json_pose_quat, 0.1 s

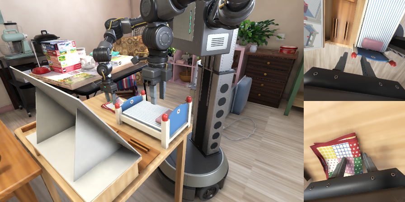R 537 -119 15, -4 7 -100, 51 -85 -8, 50. L 408 338 220, 0 0 -100, -86 -51 0, 40. Base. Camera 610 848 491, -29 -84 -46, -94 34 -3
{"right": {"position": [0.537, -0.119, 0.015], "rotation": [0.040, -0.963, -0.267, 0.009], "gripper": 0.050}, "left": {"position": [0.408, 0.338, 0.220], "rotation": [0.000, -0.870, 0.493, 0.000], "gripper": 0.040}, "base": [0.000, 0.000, 0.000]}

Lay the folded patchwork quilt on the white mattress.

{"right": {"position": [0.537, -0.119, 0.011], "rotation": [0.043, -0.963, -0.266, 0.011]}, "left": {"position": [0.409, 0.338, 0.220], "rotation": [0.000, -0.870, 0.493, 0.001]}, "base": [0.000, 0.000, -0.001]}
